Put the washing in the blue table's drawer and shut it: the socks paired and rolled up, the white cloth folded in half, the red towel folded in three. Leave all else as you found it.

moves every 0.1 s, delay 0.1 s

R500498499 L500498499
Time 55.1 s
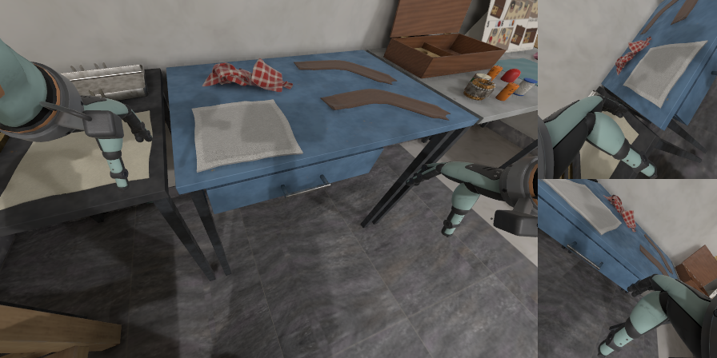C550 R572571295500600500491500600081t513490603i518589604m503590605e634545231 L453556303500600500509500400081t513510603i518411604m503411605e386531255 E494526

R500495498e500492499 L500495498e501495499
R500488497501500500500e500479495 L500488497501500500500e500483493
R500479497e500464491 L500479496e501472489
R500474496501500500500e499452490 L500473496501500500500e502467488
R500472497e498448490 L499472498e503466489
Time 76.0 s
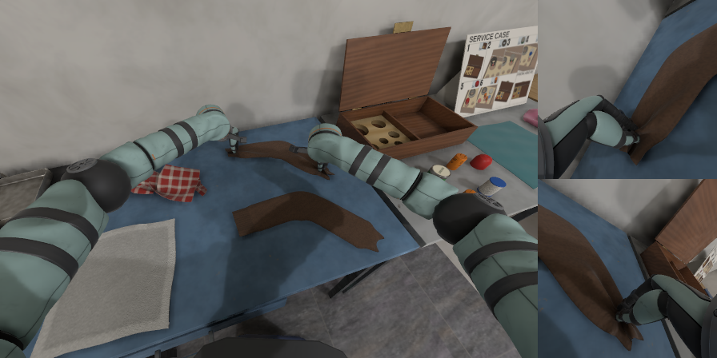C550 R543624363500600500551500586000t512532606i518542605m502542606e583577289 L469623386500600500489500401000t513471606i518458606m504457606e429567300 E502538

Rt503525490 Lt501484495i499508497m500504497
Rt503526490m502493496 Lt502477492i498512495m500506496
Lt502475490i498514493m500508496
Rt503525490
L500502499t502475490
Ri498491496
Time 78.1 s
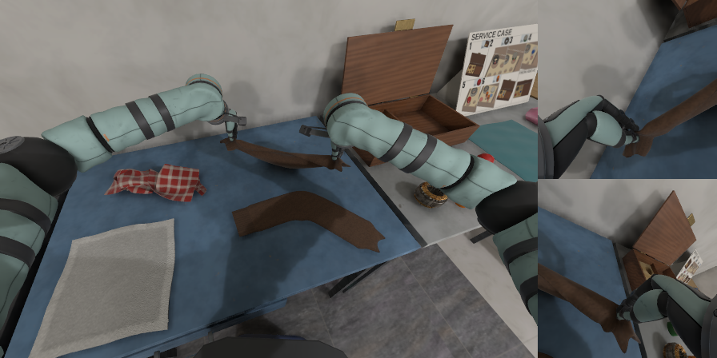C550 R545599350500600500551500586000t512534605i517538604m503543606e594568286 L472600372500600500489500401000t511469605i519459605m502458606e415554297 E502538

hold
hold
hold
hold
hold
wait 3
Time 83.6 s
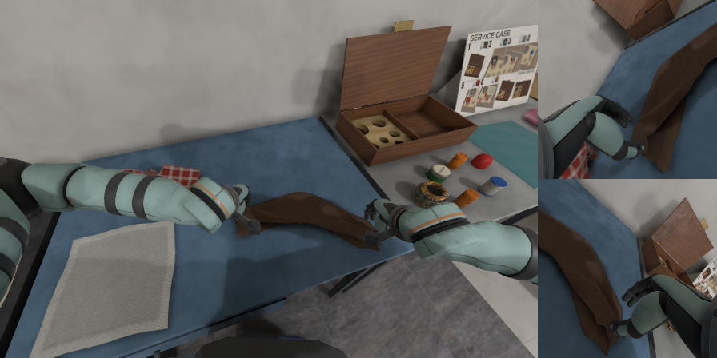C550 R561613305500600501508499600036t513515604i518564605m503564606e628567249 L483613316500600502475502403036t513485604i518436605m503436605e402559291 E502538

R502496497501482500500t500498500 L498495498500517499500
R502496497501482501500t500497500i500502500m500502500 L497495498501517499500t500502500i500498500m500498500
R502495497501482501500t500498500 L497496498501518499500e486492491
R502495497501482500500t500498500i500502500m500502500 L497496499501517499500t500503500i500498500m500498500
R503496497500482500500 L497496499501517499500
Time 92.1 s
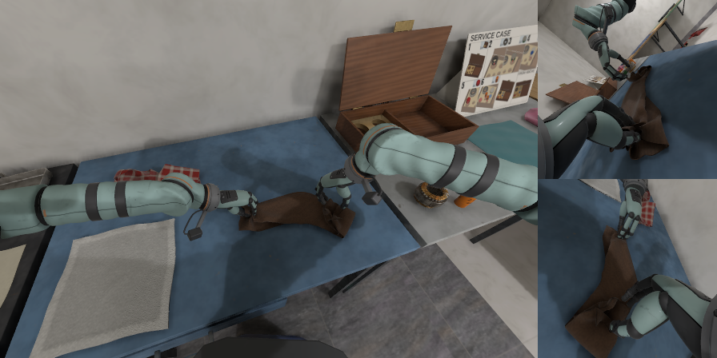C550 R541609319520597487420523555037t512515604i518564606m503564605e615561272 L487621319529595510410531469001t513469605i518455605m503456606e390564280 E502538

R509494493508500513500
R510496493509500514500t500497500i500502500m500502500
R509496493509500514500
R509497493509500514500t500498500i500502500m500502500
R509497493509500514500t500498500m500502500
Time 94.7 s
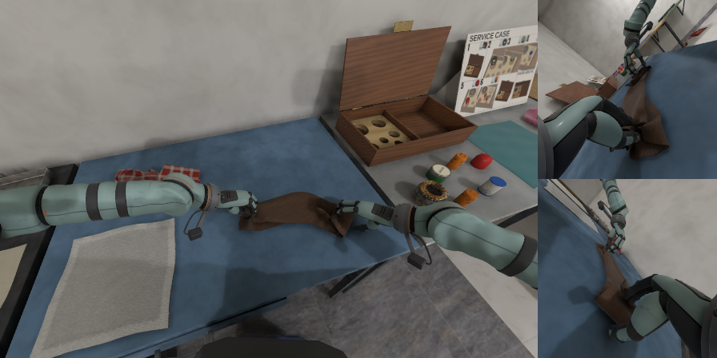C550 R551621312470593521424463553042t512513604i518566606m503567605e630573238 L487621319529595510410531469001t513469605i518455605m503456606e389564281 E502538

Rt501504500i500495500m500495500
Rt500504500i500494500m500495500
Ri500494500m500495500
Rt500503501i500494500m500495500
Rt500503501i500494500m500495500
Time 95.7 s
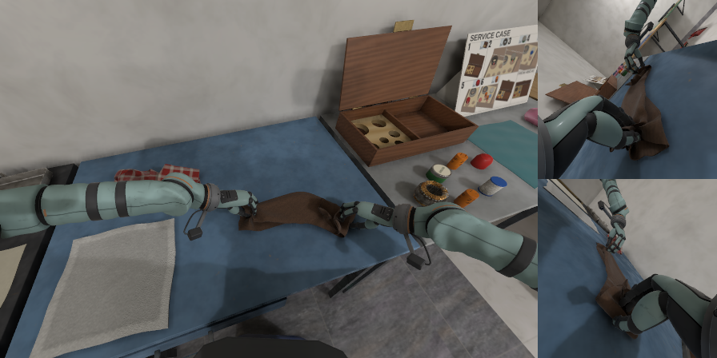C550 R551622312469593521424463553016t513524605i518551606m503553606e630574237 L487621319529595510410531469001t513469605i518455605m503456606e389564280 E502538

Rt500506500i500493500m500494500
Rt500506499i499493499m500494499
Rt500506499i499492498m500494499
Rt500506500i500493498m500494500
Rt500505500m500495500
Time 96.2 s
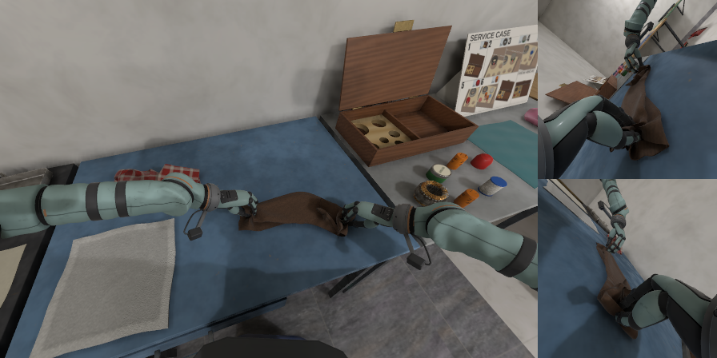C550 R551622312469593521424463553001t512530605i518543606m503544605e630574237 L487621319529595510410531469001t513469605i518455605m503456606e389564280 E502538

Rt500507500m500495500
Rt501507498m500498499
Rt501514496i498491497m501495498
Rt502521492i497487494m501493496
Rt502523491i497486493m501492496
hold
Ri497487494
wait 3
R498495500498500496500
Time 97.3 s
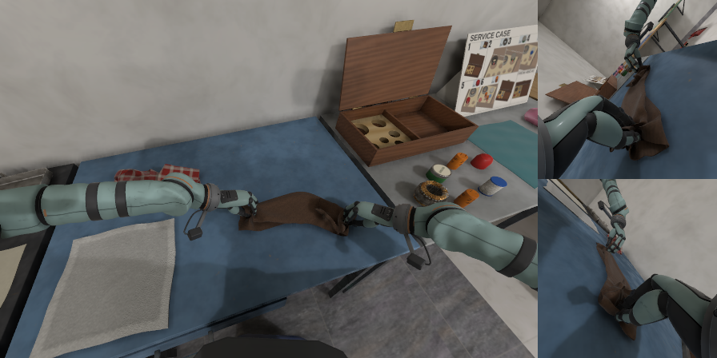C550 R551622312469593521424463553000t512531606i518541605m504541606e629574237 L487621319529595510410531469001t513469605i518455605m503456606e389564280 E502538

R496491501495500492500
R494487502492499489500
R492485503490499486500
R492485504490499485500
R492485504490499485500
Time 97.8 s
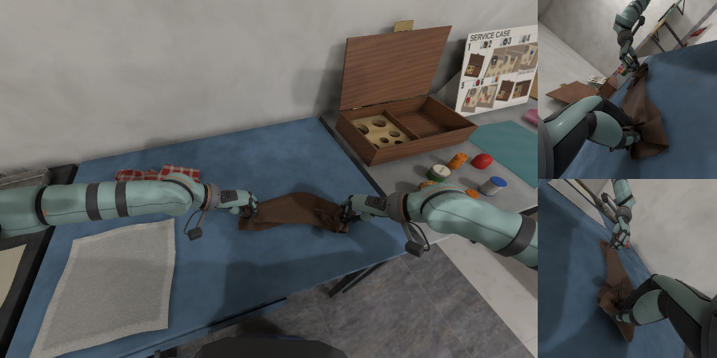C550 R549617313488599508418485556000t512531606i518541605m504541606e627567250 L487621319529595510410531468001t513469605i518455605m503456606e389564280 E502538

R492486504490499484500
R491487504490499484500
R490489504490499485500
R489491504490499485500
R489492505491498484500
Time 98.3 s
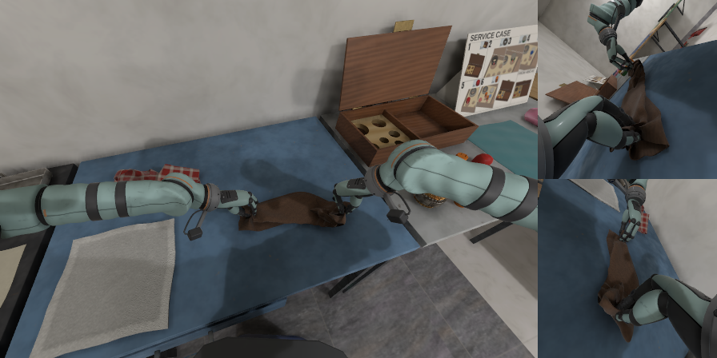C550 R546611315514599491418517554000t512531606i518541605m504541606e619562266 L487621319529595510410531468001t513469605i518455605m503456606e389564280 E502538

R488494506491498484500
R487496506491499485500
R487497506491499485500
R487498506491498485500
R486500506491498485500
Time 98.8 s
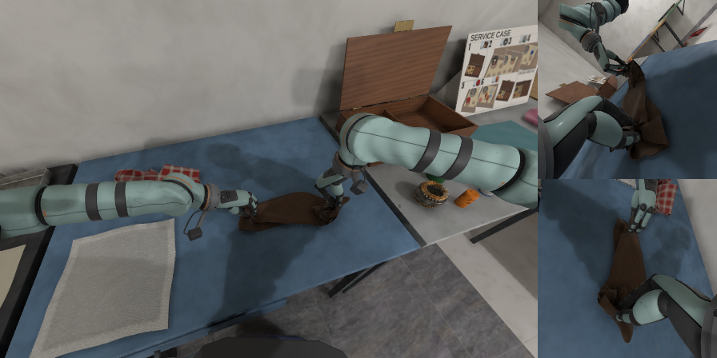C550 R540609318542587474426550546000t512532606i518541605m504541606e603556283 L487621319529595510410531468001t513469605i518455605m503456606e389564280 E502538

R485503506491499484500
R484505507491499484500
R482509509492498485500
R481513509492497486500
R484513507493498487500
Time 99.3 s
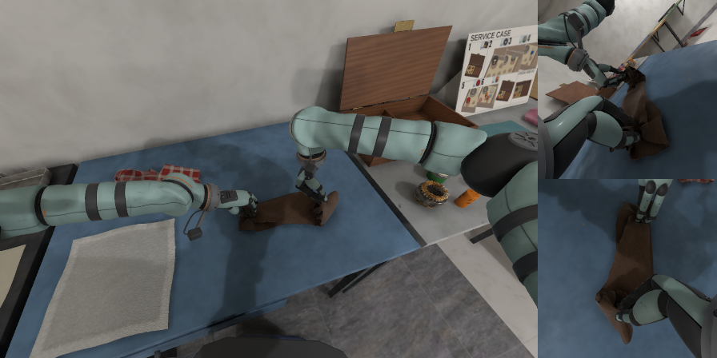C550 R531612323568561461447579530000t512532606i518541605m504540606e572553297 L487621319529595510410531468001t513469605i518455605m503456606e389564280 E502538

R488510505495499490500t503521492m500493497
R495505502498499495500t502514495i499494497m500499498
Rt502499498i500507500m500511500
Rt501489499i500515501m500517500
Rt501486500i500517500m500514500
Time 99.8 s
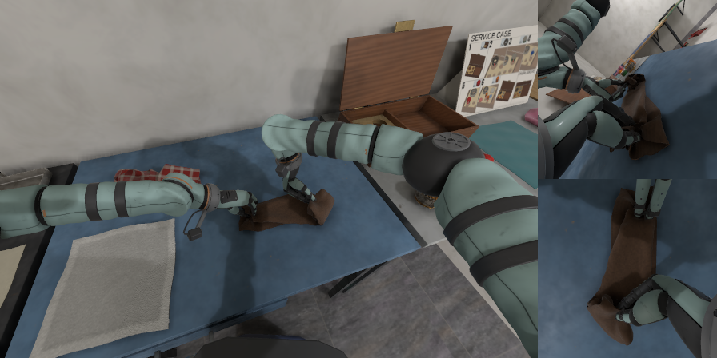C550 R527615325576549458457587524000t511532605i518543606m503543605e562554298 L487621319529595510410531469001t513469605i518455605m503456606e390564280 E502538

R500499499t501487500i500514500m500511500
Rt500494500i500506499
Rt500499500m500503500
hold
hold
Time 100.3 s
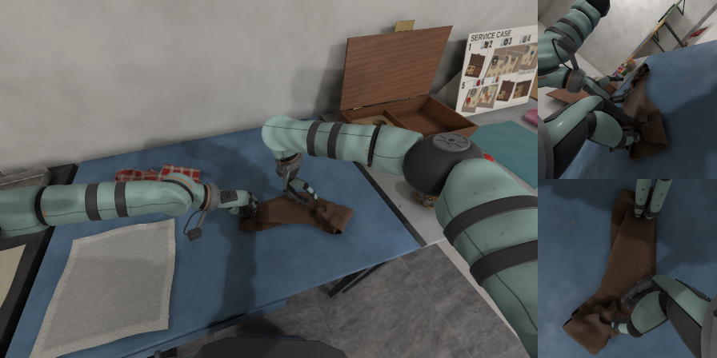C550 R527615325576550458456587524027t513519605i518559605m503559605e562554298 L487621319529595510410531469001t513469605i518455605m503456606e390564280 E502538

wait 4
R502498498
hold
hold
hold
R495494502t500499500i500501501m500501500
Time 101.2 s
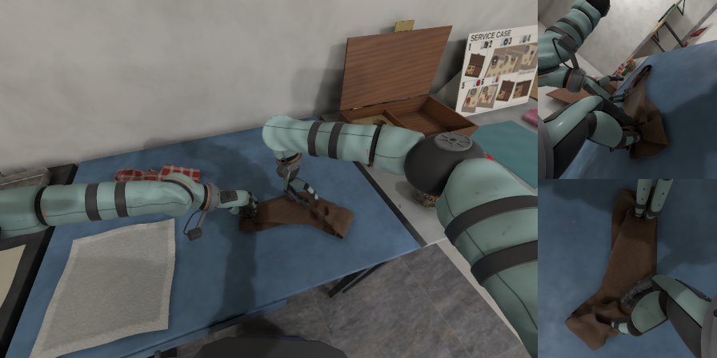C550 R527615325576550458456587524027t512520605i518559605m503559605e563554298 L487621319529595510410531469001t513469605i518455605m503456606e390564280 E502538

R489488505501500501500t500498500i500502501m500502500
R489485505502500504500t500497500i500502500
R494483503504500508500t500498500
R500484500507500512500t500497500i500503500m500503500
R504487497508500515500t500498500i500502500m500502500
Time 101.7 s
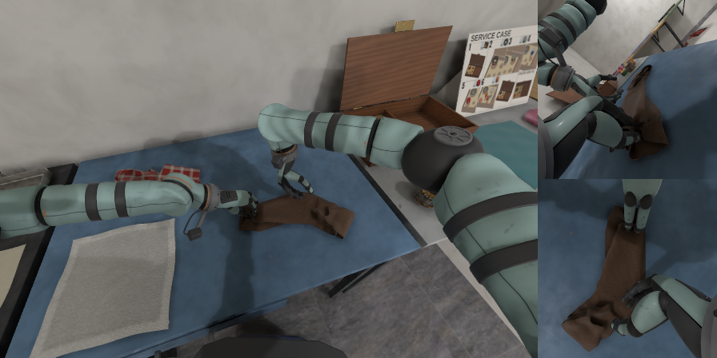C550 R523610327573556460451583527031t512518605i518561605m503561605e562551298 L487621319529595510410531469001t513469605i518455605m503456606e390564280 E502538

R507488496508500516500t500496500i500504500m500504500
R509487496508500515500t500498500i500501500m500501500
R510488495508500515500t500496500i500504500m500504500
R513489494508500516500
R523489491509502515500e546511480
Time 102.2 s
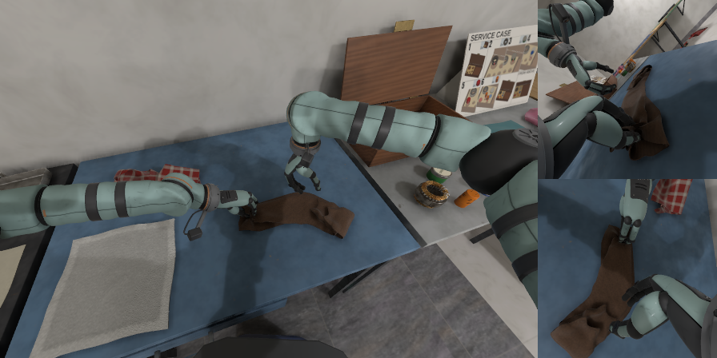C550 R526604326553580472430560538038t512514605i518564605m503565605e583551294 L487621319529595510410531469001t513469605i518455605m503456606e389564280 E502538

R533489489509504514500e551510472
R543490487509506514500e555507463
R549491485509506513500m500499500
R551492485509506513500
R551492485509506513500t501500500i500499500
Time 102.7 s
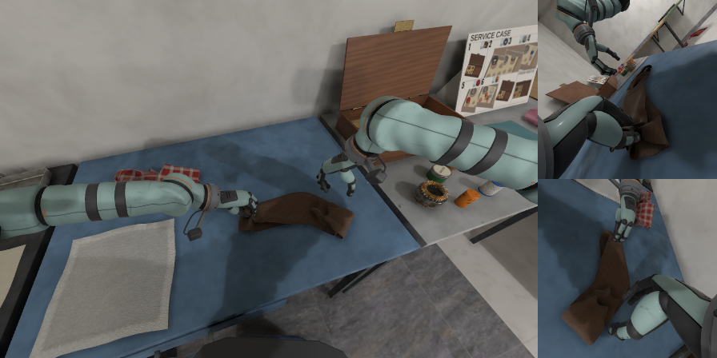C550 R544600321527595486421530553042t512512605i518567605m503567605e612555275 L487621319529595510410531469001t513469605i518455605m503456606e389564280 E502538

R551492485509506513500
R551493485509506514500t500501500
R550493485508506514500t500501500
R549493485508506513500m500499500
R542494487508505511500i500499500
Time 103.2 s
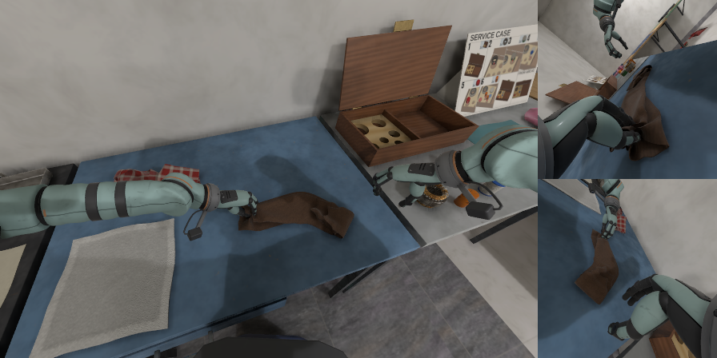C550 R571596313500600502423498564041t513512605i518566605m503566605e632544239 L487621319529595510410531469001t513469605i518455605m503456606e389564280 E502538

R532495491507504508500
R517497496504502504500
R506498498
hold
hold
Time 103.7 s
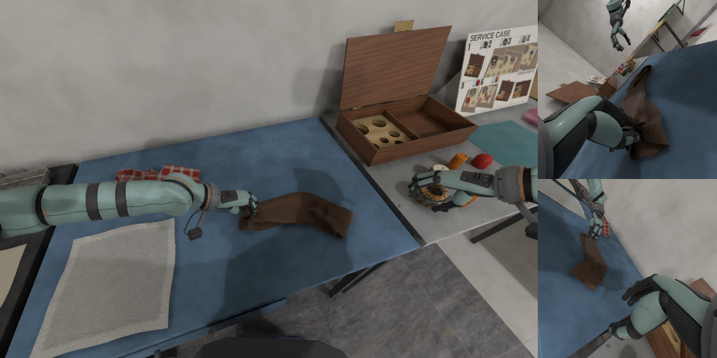C550 R585594310487598513429482568040t513513605i518565605m503565605e631527227 L487621319529595510410531469001t513469605i518455605m503456606e389564280 E502538

hold
R499498498
R493501498i500501500m500501500
R481506498501498501500
R469512499501496502500t500498500i500502500m500502500
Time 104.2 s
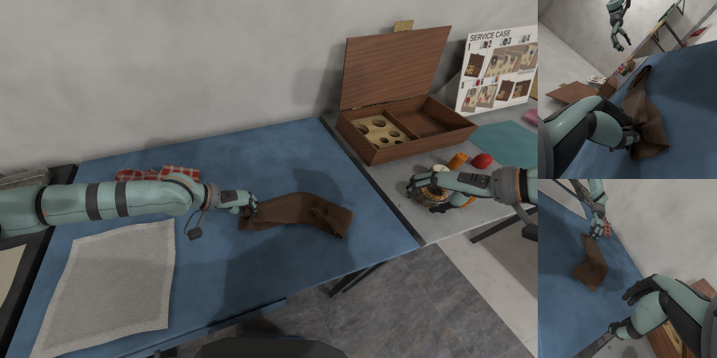C550 R581596310487598513428482567041t513513605i518566605m503566605e632530228 L487621319529595510410531469001t513469605i518455605m503456606e389564280 E502538

R459516499501495502500
R454518499502495502500t500497500i500503500m500503500
R452518499503494502500
R457522499502495502500t500498500
R467528501501497501500
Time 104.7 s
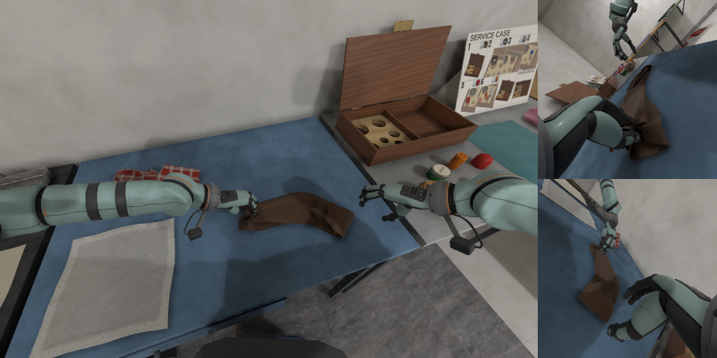C550 R557607310482597513422477559046t513510605i518569605m503569605e633554239 L487621319529595510410531468001t513469605i518455605m503456606e389564280 E502538

R478530502501498501500
R488529502
R495523502
R498514501
R499506500
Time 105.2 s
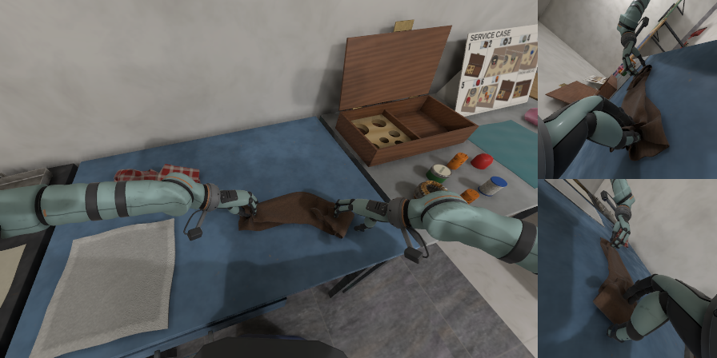C550 R550621311480597514421476557047t512509605i518569605m503569605e629567244 L487621319529595510410531469001t513469605i518455605m503456606e389564280 E502538

R499501499
Rt500505500i500495500m500495500
hold
R500501500t501505500i500495500m500495500
Rt501505500i500495500m500495500
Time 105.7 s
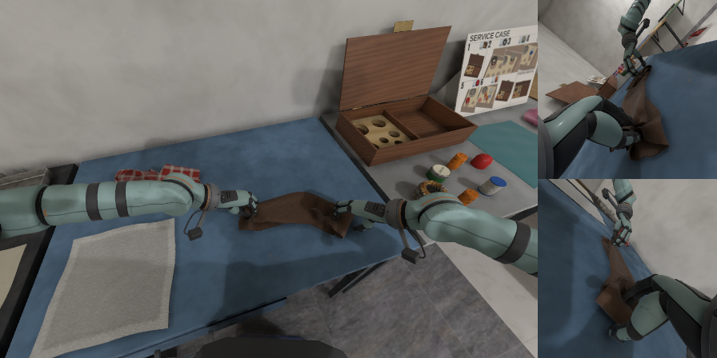C550 R550622312481597514421477557040t512512605i518564605m503564605e629569244 L487621319529595510410531469001t513469605i518455605m503456606e389564281 E502538

Rt501505500i500495500m500495500
Ri500495500m500495500
Rt500504500i500495500m500494500
Rt500505500i500495500m500494500
Ri500494500m500494500
Rt500505500i500494500m500494500
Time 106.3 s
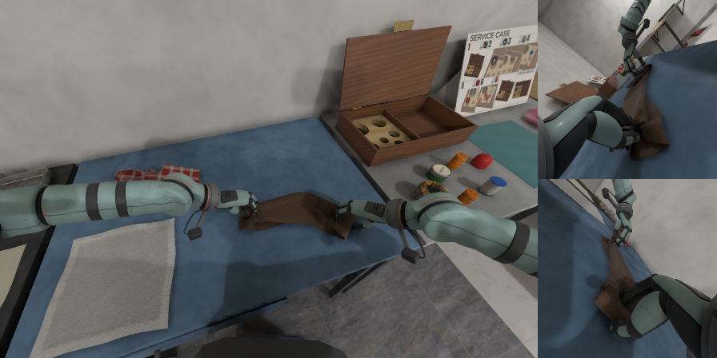C550 R550622312481597514421476557028t512517605i518557606m503557606e629569244 L487621319529595510410531469001t513469605i518455605m503456606e389564280 E502538

Rt500505500i500494500m500494500
Rt500505500i500494500m500494500
Rt500505500i500494500m500493499
R500499499t500505500i500493499m500493499
Rt500506500i500493499m500493499
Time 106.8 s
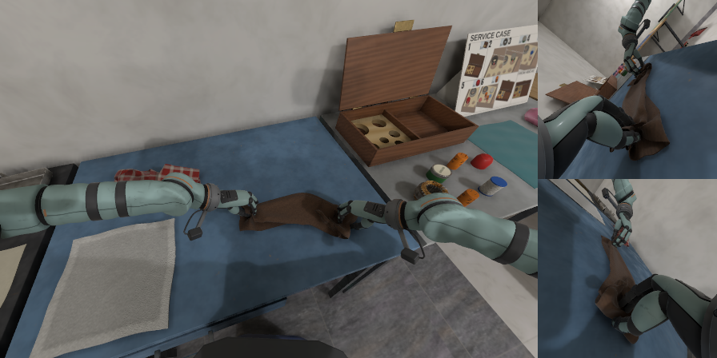C550 R550622312480597514421476557015t513522605i518550606m503549606e629569244 L487621319529595510410531469001t513469605i518455605m503456606e389564280 E502538

Rt500506499i500493499m500494499
Rt500506500i499494500m500494500
Rt500506500i499494499m500494500
Rt500506500i499493498m500499499
Rt500508499
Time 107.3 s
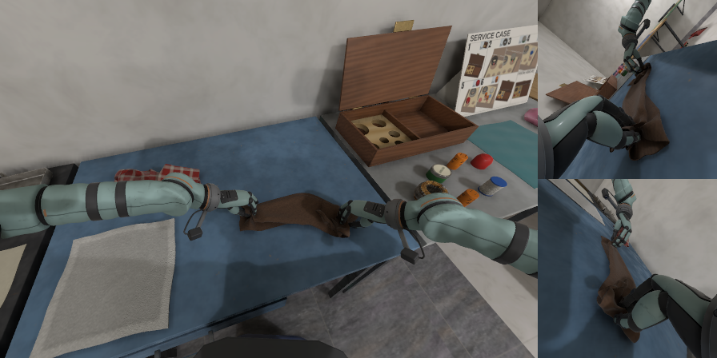C550 R550622312480597514421476557005t513527605i518544606m503545607e629569244 L487621319529595510410531469001t513469605i518455605m503456606e389564280 E502538

Rt501508498m501495498
Rt501515495i499491496m501491497
Rt502521492i498487494m501489496
Rt502523491i498486493
hold
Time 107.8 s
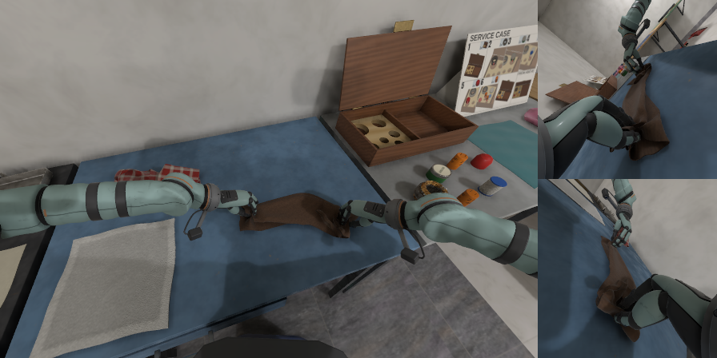C550 R550622312480597514421476557001t513528605i518541605m504543606e629569244 L487621319529595510410531469001t513469605i518455605m503456606e389564280 E502538

Rm500491496
R500500499
R500501500
R500501500
R500501500
hold
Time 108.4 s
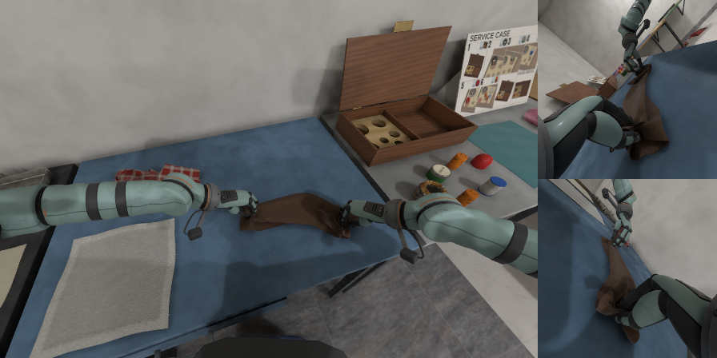C550 R550622312480597514421476557000t512529605i518540605m502540605e629569245 L487621319529595510410531469001t513469605i518455605m503456606e389564281 E502538

R500501500
hold
R500501500
R499501501
R499502501
Rm502494497
hold
R500502500
hold
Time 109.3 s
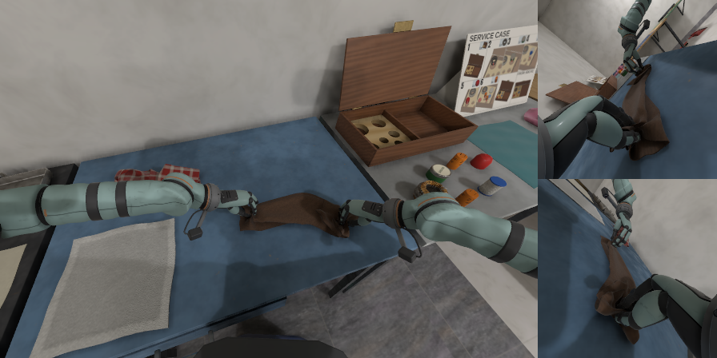C550 R549622313480597514422476557000t512529605i518540605m503540605e628570245 L487621319529595510410531469001t513469605i518455605m503456606e389564281 E502538

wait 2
R497497501497500496500
R495492502495499492500
R494487503492499488500
R493482503490499486500
R491481503490499485500
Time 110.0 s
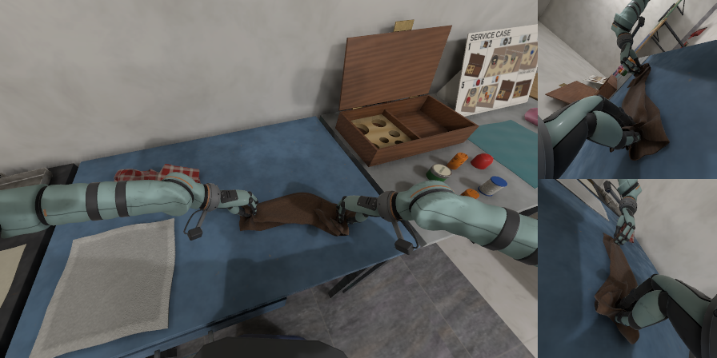C550 R548619313494600505419493558000t512529605i518540605m503540605e625566255 L487621319529595510410531468001t513469605i518455605m503456606e389564280 E502538

R491482504490499485500
R491483505489498485500
R490486505489498484500
R489489505490499484500
R488491505491499484500
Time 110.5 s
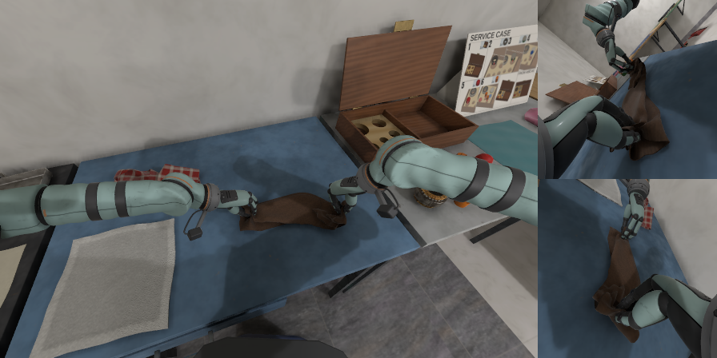C550 R544611315520597486419524554000t512529605i518540605m503540605e616560270 L487621319529595510410531468001t513469605i518455605m503456606e389564280 E502538

R487493506491498484500
R486495507490498485500
R486498506490498485500
R486500506491498485500
R485502507491498484500
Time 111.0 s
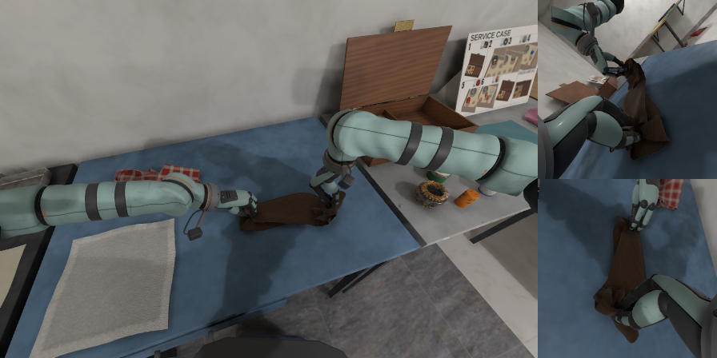C550 R538608319548582470430557544000t512529605i518540605m503540605e597553287 L487621319529595510410531468001t513469605i518455605m503456606e389564280 E502538

R483505508491498484500
R481510509491498485500
R481514509492498486500
R484513507494498488500
R489510505496498491500
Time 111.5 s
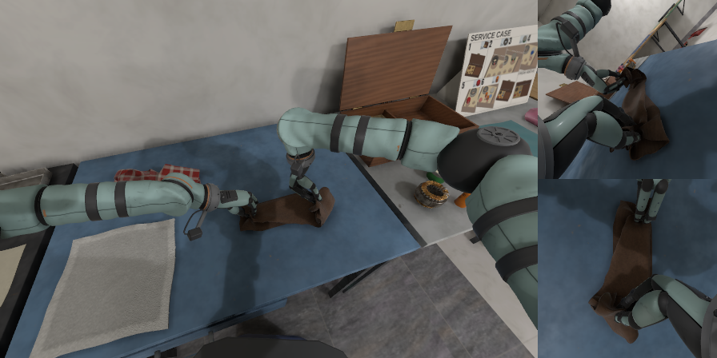C550 R528613324572555458452583527000t512529605i518540605m503540605e565553298 L487621319529595510410531468001t513469605i518455605m503456606e390564280 E502538

R495505502t502515494i498495497m501500498
Rt501501498i500509501m500511500
R501499499500500500500t501491500i500518501m500517501
Rt501489500i500517500m500515500
Rt500489501i500514500m501512500
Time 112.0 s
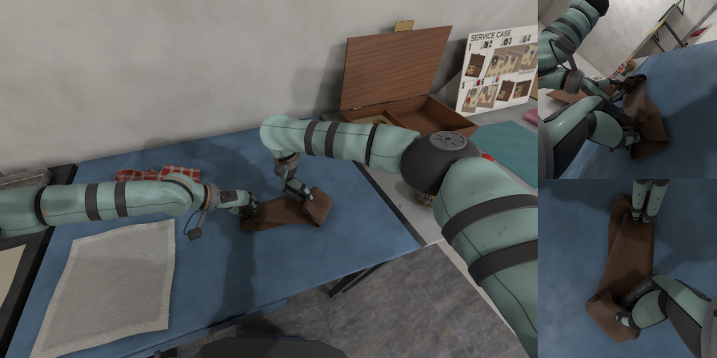C550 R526615325576550458457587524006t512530604i518547605m503548605e560554298 L487621319529595510410531469001t513469605i518455605m503456606e389564280 E502538

Rt500495500i500506500m501505500
Ri500502500
Ri500499500
Ri500499500
hold
hold
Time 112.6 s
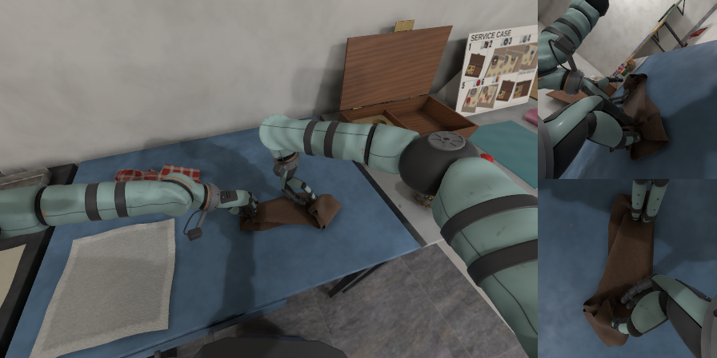C550 R526615325576550458457587524027t513520604i518559605m504559605e560554298 L487621319529595510410531469001t513469605i518455605m503456606e390564280 E502538

hold
R495494502t500499500i500501500m500501500
R490489505501500501500t500497500i500503500m500503500
R490485504503500504500
R493483503504500508500
R499484500506500512500t500497500i500503500m500503500
